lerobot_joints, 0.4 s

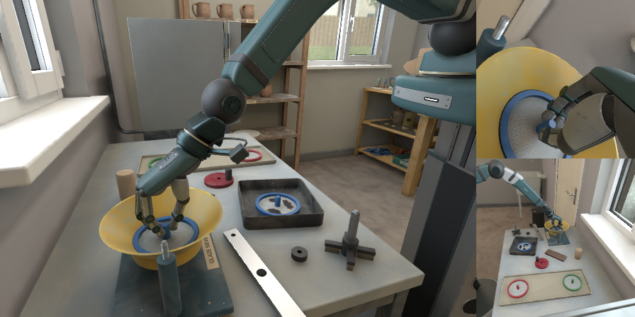R joints -25 65 72 4 -1, 700 311 925, 3 0 -100, 90 44 3, 6, tips 15 36 124, 24 57 125, 6 56 125. Torso joints 774. Camera 564 688 1198, 2 -93 -36, -100 -2 -1
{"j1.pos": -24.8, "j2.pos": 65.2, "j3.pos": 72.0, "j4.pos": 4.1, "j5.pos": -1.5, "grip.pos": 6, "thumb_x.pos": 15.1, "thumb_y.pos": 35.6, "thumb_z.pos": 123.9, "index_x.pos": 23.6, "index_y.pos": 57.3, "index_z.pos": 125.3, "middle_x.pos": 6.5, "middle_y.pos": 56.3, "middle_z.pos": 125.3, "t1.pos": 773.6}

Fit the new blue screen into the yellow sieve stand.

{"j1.pos": -24.7, "j2.pos": 65.4, "j3.pos": 72.0, "j4.pos": 3.9, "j5.pos": -1.5, "grip.pos": 9, "thumb_x.pos": 15.0, "thumb_y.pos": 33.3, "thumb_z.pos": 124.0, "index_x.pos": 23.5, "index_y.pos": 59.3, "index_z.pos": 125.3, "middle_x.pos": 6.5, "middle_y.pos": 58.3, "middle_z.pos": 125.3, "t1.pos": 773.7}
